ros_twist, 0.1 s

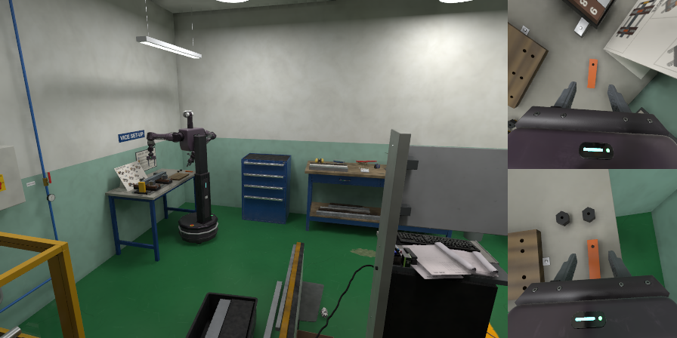R 402 -250 96, 48 16 -86, 30 -95 -1, 60. L 514 276 189, -14 11 -98, 63 78 0, 60. Base. Camera -2577 2442 1052, 55 -80 -25, -83 -56 0

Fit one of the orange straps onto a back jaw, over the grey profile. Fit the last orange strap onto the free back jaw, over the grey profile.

right_twist: {linear: {x: -0.003, y: -0.004, z: -0.039}, angular: {x: 0.00, y: 0.00, z: 0.00}}
right_gripper: {position: 0.060}
left_twist: {linear: {x: 0.002, y: 0.003, z: -0.168}, angular: {x: 0.00, y: 0.00, z: 0.00}}
left_gripper: {position: 0.060}
cmd_vel: {linear: {x: 0.000, y: 0.000}, angular: {z: 0.00}}
